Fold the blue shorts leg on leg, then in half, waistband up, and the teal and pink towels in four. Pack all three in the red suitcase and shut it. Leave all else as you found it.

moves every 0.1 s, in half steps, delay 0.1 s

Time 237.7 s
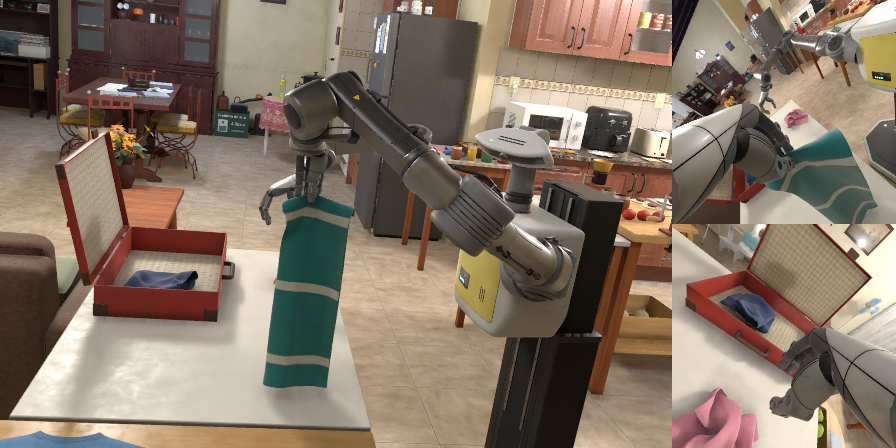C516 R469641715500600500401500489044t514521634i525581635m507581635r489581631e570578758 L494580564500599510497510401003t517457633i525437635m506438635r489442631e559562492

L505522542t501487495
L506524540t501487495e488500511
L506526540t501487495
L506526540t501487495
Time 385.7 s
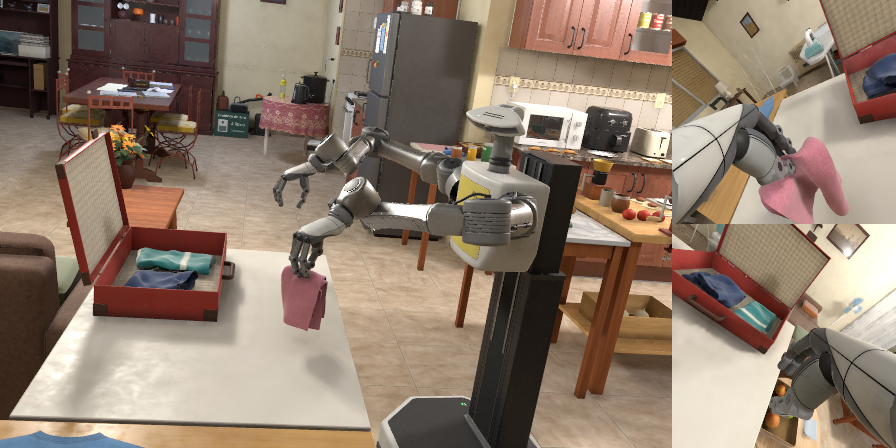C516 R474639762493600499401493490043t514521634i525580636m507580636r489581631e544594846 L491639612486598489578518560005t516463635i527443636m507440637r489447632e589587576

R502458500e495462497 L502458500t503476491e496462501
R500458500e495460497 L500458500t503476491e494460501
R502456500e495458497 L502456500t503476491e496458501
R502454502e497458496 L502454502t503476491e496458501
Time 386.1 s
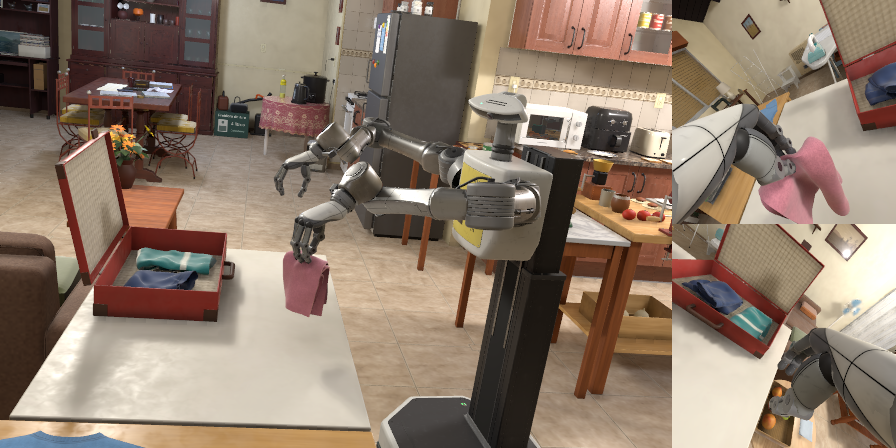C516 R474629762493600499401493490043t514521634i525580636m507580636r489581631e544585846 L492629612486598489578518560005t516463635i527443636m507440637r489447632e589578576

R504454501e497460496 L504454501t503476491e496458503
R502464502e495468497 L502464502t503476491e496466501
R502482500e495478497 L502480500t503476491e494478501
Lt503476491
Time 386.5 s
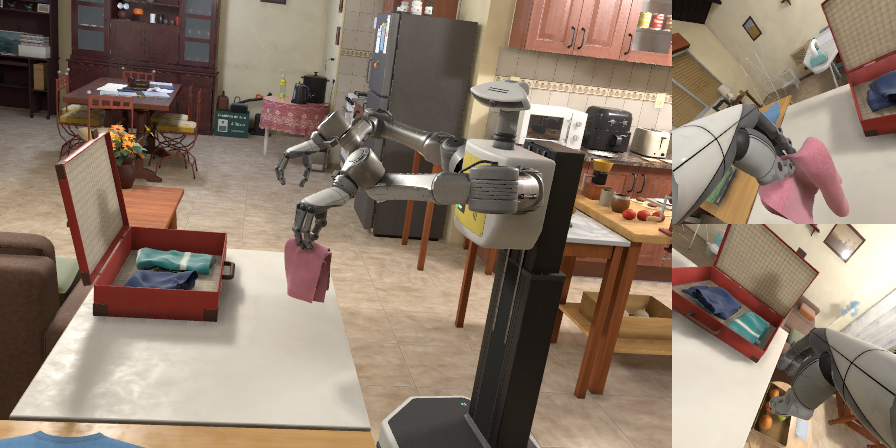C516 R475620762493600499401493490043t514521634i525580636m507580636r489581631e544577846 L492620612486598489578518560005t516463635i527443636m507440637r489447632e589569576

Lt503476491
Lt503476491
Lt503476491
Lt503476491
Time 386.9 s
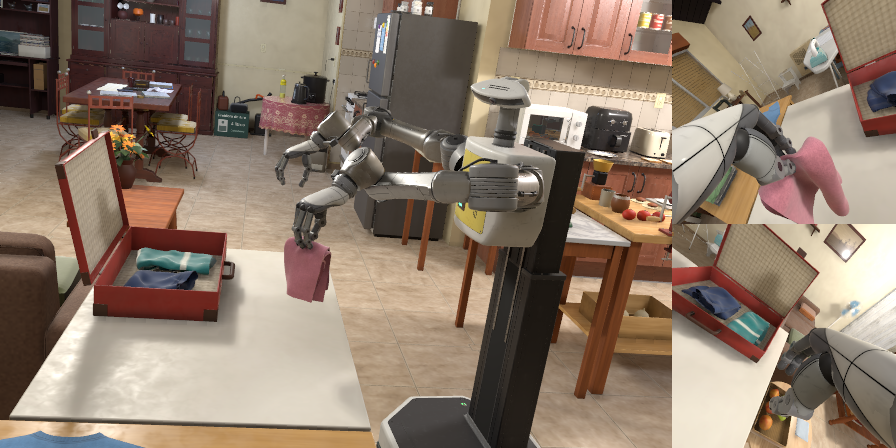C516 R475621762493600499401493490043t514521634i525580636m507580636r489581631e544575846 L492621612486598489578518560005t516463635i527443636m507440637r489447632e589568576

Lt503476491
Lt503476491
Lt503476491
Lt503476491 B501500499
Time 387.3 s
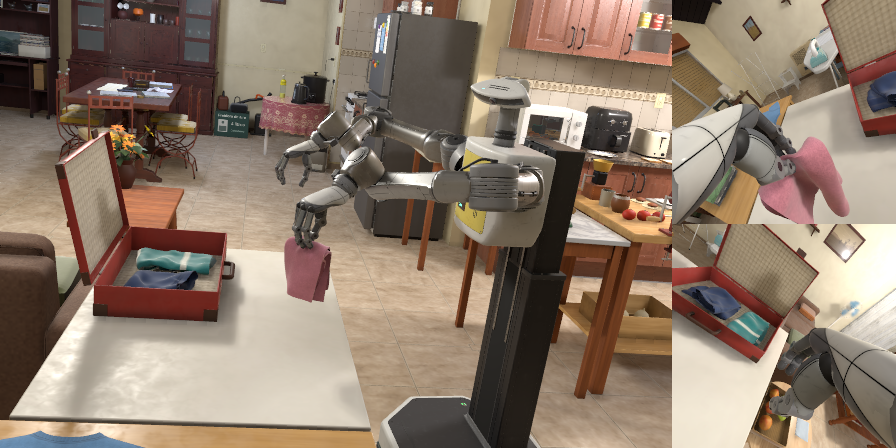C516 R475621762493600499401493490043t514521634i525580636m507580636r489581631e544575846 L492621612486598489578518560005t516463635i527443636m507440637r489447632e589568576

Lt503476491 B505499491
Lt503476491 B513498479
Lt503476491 B522496465
Lt503476491 B530494452
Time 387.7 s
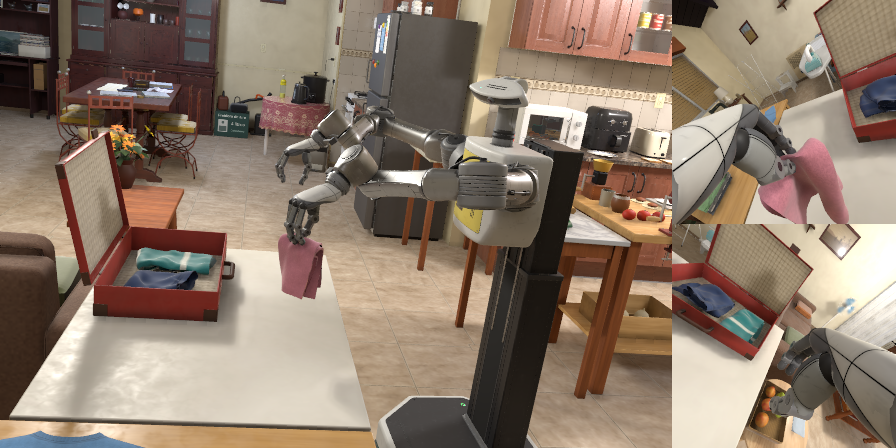C516 R474620769492600500400492494043t514521634i525580636m507580636r489581631e545575848 L484620618485598490581518556005t516463635i527443636m507440637r489447632e582568578

Lt503476491 B536492440
Lt503476491 B541491433
Lt503476491 B544490428
Lt503476491r500501500 B545489426
